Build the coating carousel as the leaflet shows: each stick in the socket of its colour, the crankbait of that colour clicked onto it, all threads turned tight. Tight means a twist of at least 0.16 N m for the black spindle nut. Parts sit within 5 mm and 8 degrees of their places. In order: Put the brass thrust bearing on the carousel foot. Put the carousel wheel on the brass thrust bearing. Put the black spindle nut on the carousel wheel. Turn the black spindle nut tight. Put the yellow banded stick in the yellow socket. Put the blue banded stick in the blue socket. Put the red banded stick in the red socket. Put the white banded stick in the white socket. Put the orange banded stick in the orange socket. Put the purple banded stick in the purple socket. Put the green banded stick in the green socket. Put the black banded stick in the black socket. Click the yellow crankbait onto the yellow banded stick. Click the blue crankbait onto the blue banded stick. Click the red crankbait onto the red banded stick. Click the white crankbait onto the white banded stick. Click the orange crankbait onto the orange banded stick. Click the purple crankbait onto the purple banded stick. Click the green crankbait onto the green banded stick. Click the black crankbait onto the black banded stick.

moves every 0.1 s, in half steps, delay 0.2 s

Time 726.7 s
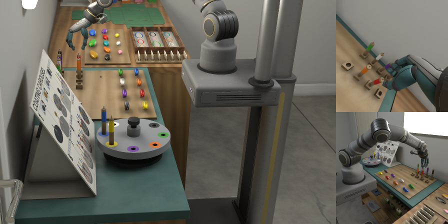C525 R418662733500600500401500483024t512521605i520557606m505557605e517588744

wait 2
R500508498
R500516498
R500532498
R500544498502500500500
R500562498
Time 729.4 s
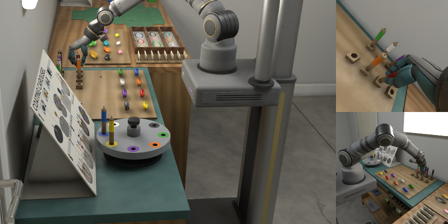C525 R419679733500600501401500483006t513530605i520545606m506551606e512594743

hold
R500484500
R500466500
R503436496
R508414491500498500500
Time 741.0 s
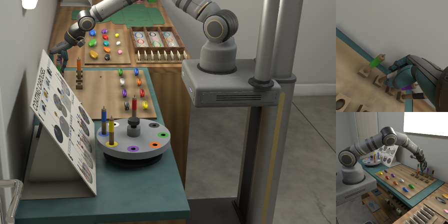C525 R402679717500600500400500497009t512527605i520548605m505548605e498598727

Rt501506498i499500499m500499498
hold
Rt501508498i500497499m500497499
Rt500506499m500496499
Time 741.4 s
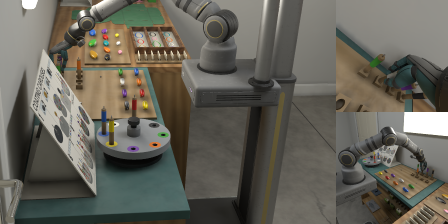C525 R402679717500600500400500497008t513527605i520548605m505548605e498598727

hold
hold
hold
R500482500
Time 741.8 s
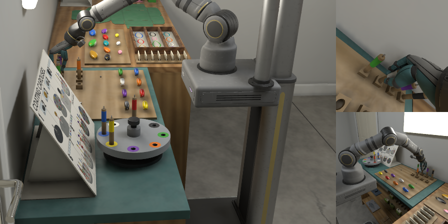C525 R402679717500600500400500497007t513528605i521547605m506548605e498598727

R500464498
R505436495500498500500
R513416488500496500500
R528402471500488498500
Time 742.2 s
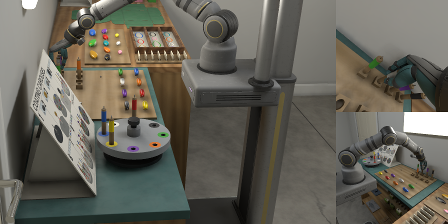C525 R402677717500600500400500497007t513528605i521547605m506548606e499597727

R546400454500480498500
R562418435500474498500
R575444419500468500500
R585470405498462500500
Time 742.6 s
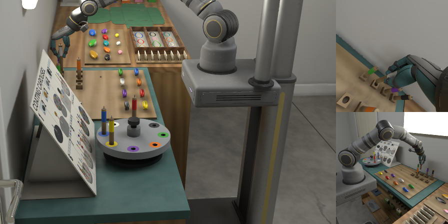C525 R407661711500600500401500489007t513528605i521547605m506548606e506587728

R591486392498458500500
R595494384498456498500e540466504
R596498379500454498500e533472500
R593500374500452498500
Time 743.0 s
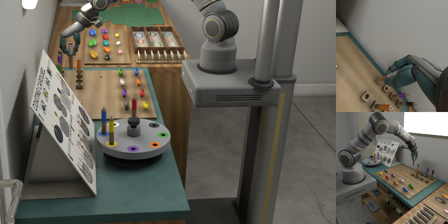C525 R419657698499600500404499472007t513528605i521547605m506548606e512580728

R591500372500452498500
R588500369498452500500
R584500366498452500500
R580500365498452500500
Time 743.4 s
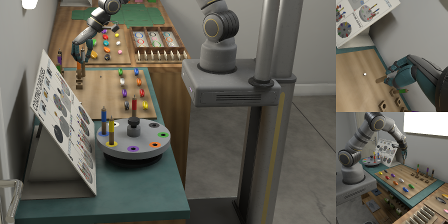C525 R433657679500600501414500449007t513528605i521547605m506548606e517576727

R576500364500452498500
R573500362500454498500
R571500361500454500500
R567498360498454500500e458520465
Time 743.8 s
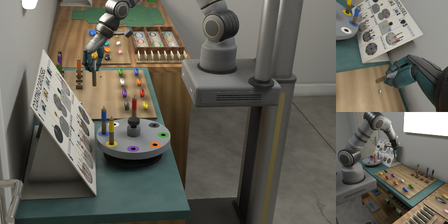C525 R445657659500600500429500430007t513528605i521547605m506548606e516575724

R563498358498454500500e451528460
R558498357498454500500
R554498356500454500500
R549498357500454500500
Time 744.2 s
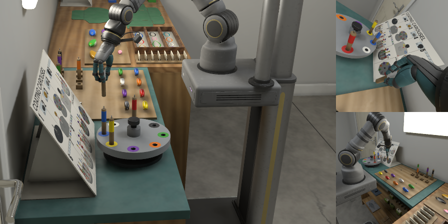C525 R456657635500600500451500413007t513528605i521547605m506548606e509578717

R546500364498458500500
R537512385498464500500
R528522412498472500500
R517536444
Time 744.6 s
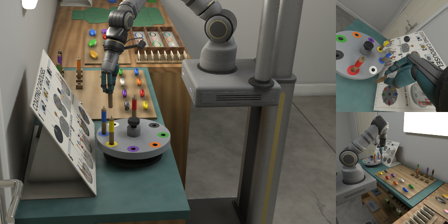C525 R463657614500600500472500404007t513528605i521547605m506548606e501585706

R508542471
R504534489
hold
hold
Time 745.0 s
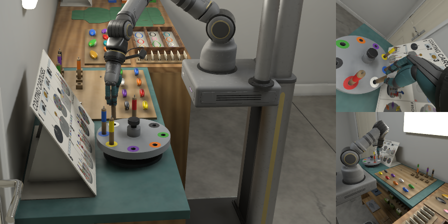C525 R465662607500600500479500402007t513528605i521547605m506548606e498589701

hold
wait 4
R499498504
hold
hold
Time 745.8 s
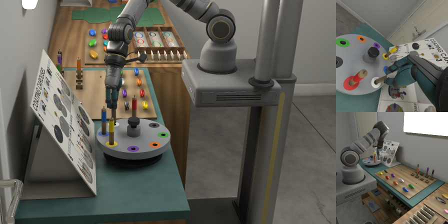C525 R465664606500600500479500402007t513528605i521547605m506548606e497590700

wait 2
R500502502502498502500
R500506502501498504500
R500508502
R500508502
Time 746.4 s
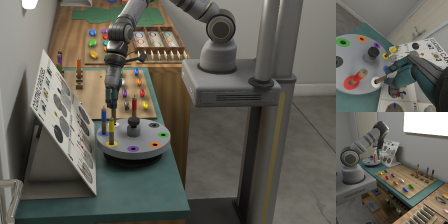C525 R465664607500600500479500402007t513528605i521547605m506548606e497590700

R500506502
R500506502i499498500m499495498
R500508502
R500508502
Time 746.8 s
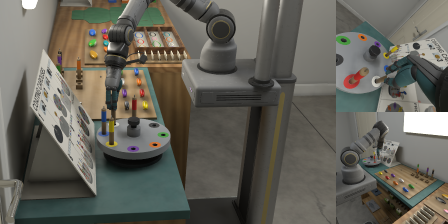C525 R465665607498600501480500402007t513528605i521547605m506548606e497590700

hold
hold
hold
R500496500
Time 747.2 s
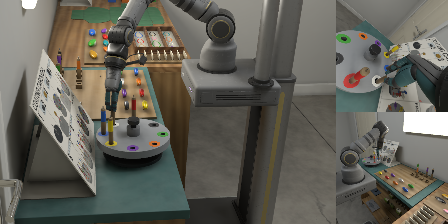C525 R465666607498600501480500402007t513528605i520547606m505547605e497590700

R500492500
R500490500
R500492502
hold
hold
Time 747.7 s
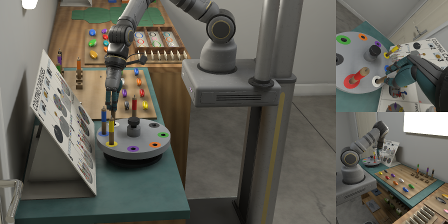C525 R465665606498600501480500402007t513528605i520547606m505547605e497590700

hold
R500496502
R500492502
hold
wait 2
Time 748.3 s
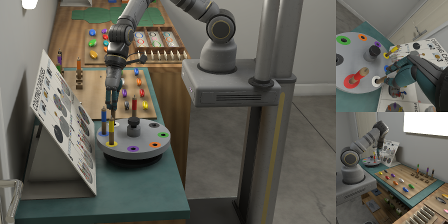C525 R465665607498600501480500402007t513528605i520547606m505547605e497589700

hold
R500500500500500498500
R502502498499500496500
hold
R502504500
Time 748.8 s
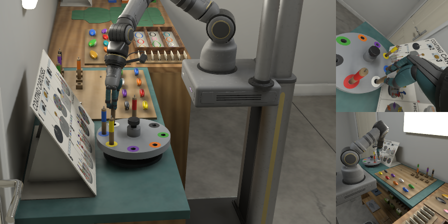C525 R465664606499600501480500402007t513528605i520547606m505547605e497590700

R500506502t499506498m500497499
R500508502
R500508502
R500508500
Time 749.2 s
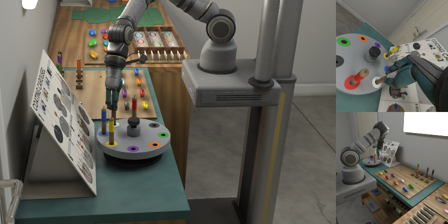C525 R466665606500600500480500402007t512528605i520547606m505548606e497590700

hold
hold
hold
R500494502
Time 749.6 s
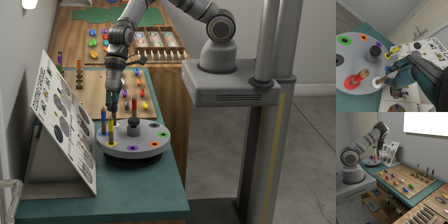C525 R466666606500600500480500402007t512528604i520547606m505548606e497591700

R500490502
R500488502
hold
hold
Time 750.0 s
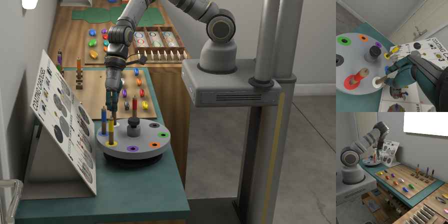C525 R466665606500600500480500402007t512528604i520547606m505548606e497590700

hold
hold
R501498504495500503500
R503496505491500504500
R503498505491500504500
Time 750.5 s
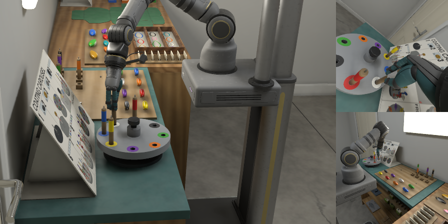C525 R466665606500600500480500402007t512528604i520547606m505548606e497590700

R501500504
R500504502
R500506502t500505499m500495498
R500508502
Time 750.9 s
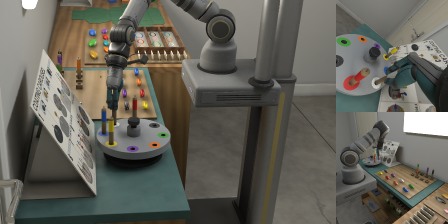C525 R466665607498600496480496402007t512528604i520547606m505548606e497589702

R500508502
hold
hold
hold
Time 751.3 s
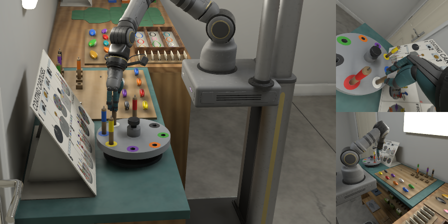C525 R466666607498600496480496402007t512528605i520547606m505548606e497590702

hold
R500510502
R500518502t500505499m500497499
R500522502t500502500i500499500m500499500
R500518502500502500500t500499500i500501500m500501500
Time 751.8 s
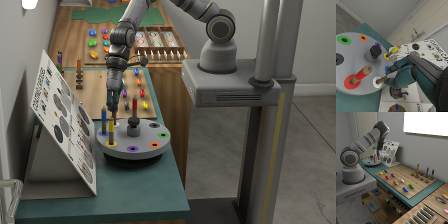C525 R466667607498600496480496402007t512527605i520547606m505548606e497590701

R500512502t500499500i500502500m500501500
Rt500498500i500503500m500502500
Rt500497500i500503500m500503500
R500496502t500495500i500507500m500507500
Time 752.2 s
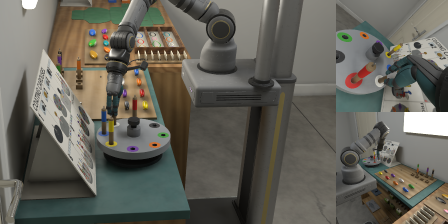C525 R466670607498600496479496402011t512526605i520549606m505549606e497591700

R500480502t501495499i500508499m500508499
R500456502t501497499m500506499e505492513
R500424500i500503500
R500400502
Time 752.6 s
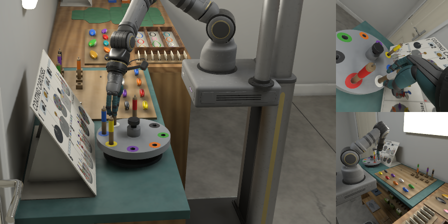C525 R466669607498600496479496402021t512522605i520555605m505556606e497590701

R496394507
R494404519500504500500
R485432542500510500500
R474460570500518498500
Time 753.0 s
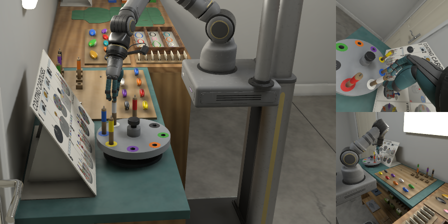C525 R466655607498600496479496402024t512521604i520557605m505558605e499587704

R459484600500528498500
R451498623500534498500
R446504638500538498500
R442508643500540498500e545480572
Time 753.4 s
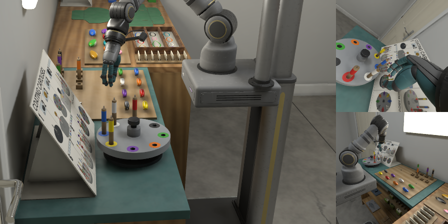C525 R461649620498600496467496406024t512521604i520557605m505558605e505581713

R442510647500540498500
R442510647500540498500
R442510647500542498500
R442510647502542498500
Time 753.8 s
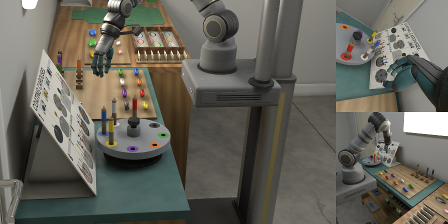C525 R452650642498600496448496415024t512521604i520557605m505558605e512578724

R442510647502542498500
R440508647502540498500
R440508647502540498500
R442508647502540498500
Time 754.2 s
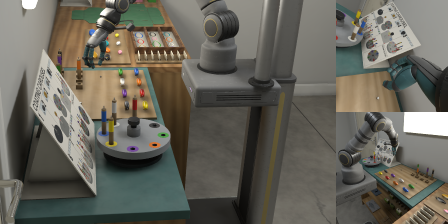C525 R443652664498600497431497428024t512521604i520557605m505558605e518577730

R442510647503542496500e514510531
R442510647502542498500e509512528
R442510647502542498500
R442510647502540498500
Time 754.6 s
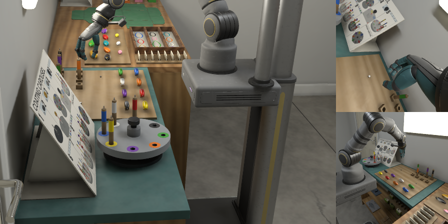C525 R434653686499600498417498445024t512521604i520557605m505558605e521578735

R442510643502540498500
R444510638502538498500
R452518615502532498500
R463528591502526498500
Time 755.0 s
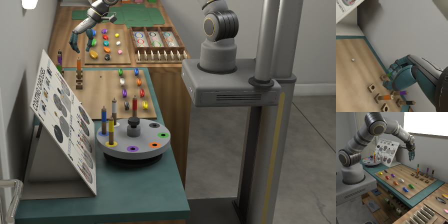C525 R426654706500600499408499461024t512521604i520557605m505558605e521580738

R478540557
R487544532
R495534513
R497520505500502502500
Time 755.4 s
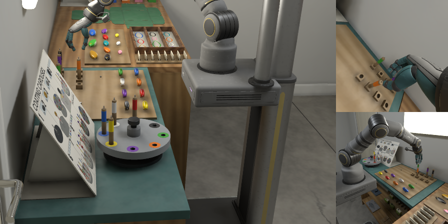C525 R421659719501600500404501473024t512521604i520557605m505558605e518584739

hold
hold
hold
hold
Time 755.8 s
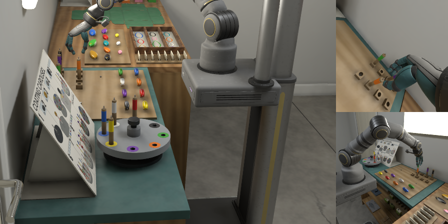C525 R420662720500600500403500474024t512521604i520557605m505558605e517585740

hold
hold
R500500498
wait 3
R500508498
R500516498
R500532498500500498500
R500546498
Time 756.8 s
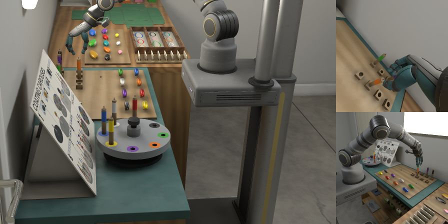C525 R421663720500600500403500474024t512521604i520557605m505558605e516585740

R500562500
R500574500
R500572500
R500562500
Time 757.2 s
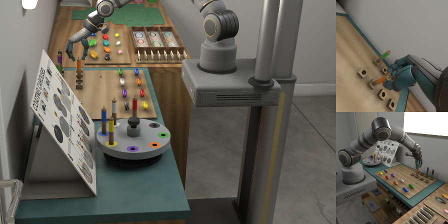C525 R421671720501600500403501474024t512521604i520557605m505558605e513588740

R500540500
hold
hold
Rt500502500i500497500m500497500
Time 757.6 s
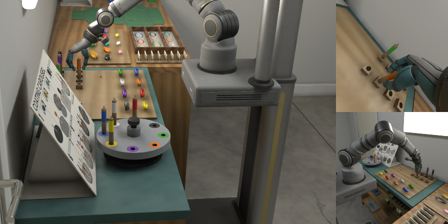C525 R421679720501600500403501474024t512521604i520557605m505558605e511591740

Rt500504500i500495500m500495500
Ri500495500
Rt500504500i500494500m500495500
Rt500503500i500494500m500495500
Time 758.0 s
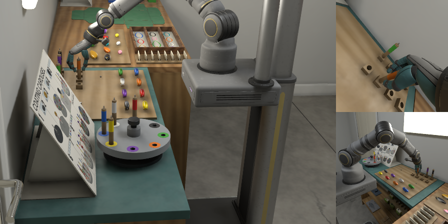C525 R421679720501600500403501474017t513524604i520553605m505554605e511591740

Rt500503500i500494500m500495500
Rt500503500i500494500m500495500
Rt500502501i500494500m500495500
Rt500502499i499498499m500499499
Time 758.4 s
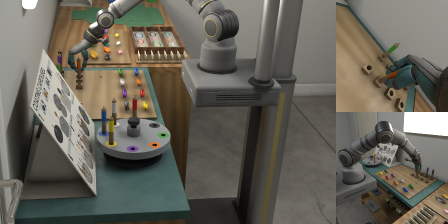C525 R421679720501600500403501474010t513526604i520548606m505549605e511591740

Rt501505498i499498498m500499498
hold
Rt501508499i500496499m500496500
Rm500496500
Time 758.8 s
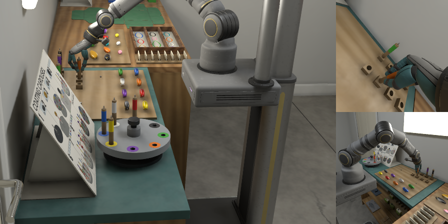C525 R421679720501600500403501474008t513527604i520545606m505548605e511591740

Rt500506499i499495499
Rm500496498
R500500500
hold
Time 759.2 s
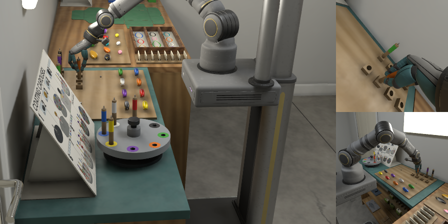C525 R421679720501600500403501474006t513527605i521544606m505548606e511591740

R500496500
R500484500
R500466498
R501446494
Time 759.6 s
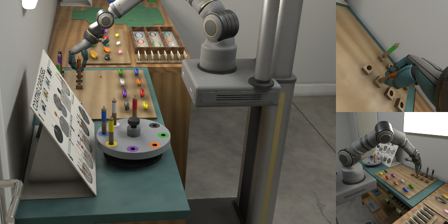C525 R421679720501600500403501474006t513527605i520544606m505547605e511591740

R505434485500496500500e525476499
R513438458500490500500e523474497
R522450431500482500500
R532462400500474500500
